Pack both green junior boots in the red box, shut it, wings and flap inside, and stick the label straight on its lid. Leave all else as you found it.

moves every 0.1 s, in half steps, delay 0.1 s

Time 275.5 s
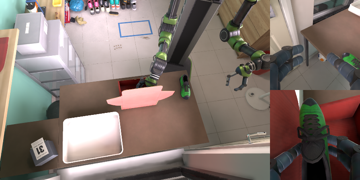C568 R519752350442577474484521596039t500472644i512528646m488529646e570723465 L671731354453555431418500557043t500531645i512471647m488471647e688728461

hold
hold
hold
R500524503
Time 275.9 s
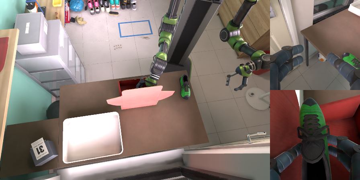C568 R519752350442577473484521596039t500472644i512528646m488529646e570723465 L671731354453555431418500557043t500531645i512471647m488471647e688728461

R500548503
R499574504
R500584503t500517495i500484495m500482494
R500588503
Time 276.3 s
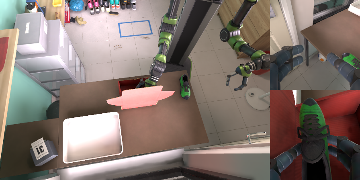C568 R519760350442577474484521596039t500472644i512528646m488529646e570723465 L671731354453555431418500557043t500531645i512471647m488471647e688728461

R500588503
R501578501
R500568503
R503552503
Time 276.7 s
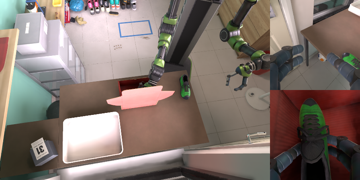C568 R519775350442577474484521596039t500472644i512528646m488528646e570723465 L671731354453555431418500557043t500531645i512471646m488471647e688728461

R502540504
R502524504
hold
hold
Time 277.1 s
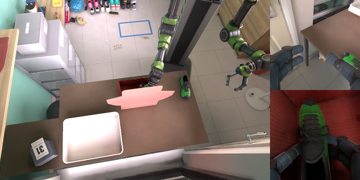C568 R519782350442577473484521596039t500472644i512528646m488528646e570723464 L671731354453555431418500557043t500531645i512471647m488471647e688728461

hold
Rt500513497i500489498m500487497
Rt500504499i500496499m500496499
Rt500499500i500501500m500501500
Rt500498500i500502500m500502500
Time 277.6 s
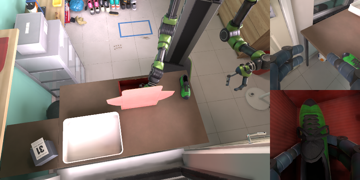C568 R519782350442577473484521596041t500471645i512528646m488529646e570723464 L671731354453555431418500557043t500531645i512471647m488471647e688728461

Rt500498500i500503500m500503500
Rt500497500i500503500m500503500
Rt500494500i500506500m500505500
Rt500494500
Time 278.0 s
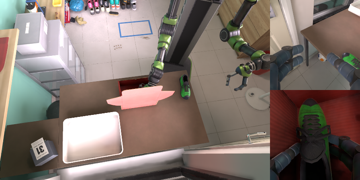C568 R519782350442577473484521596049t500467645i512532646m488533646e570723464 L671731354453555431418500557043t500531645i512471647m488471647e688728461

Rt500494500
Rt500496500
Rt500498501
Rt500500501
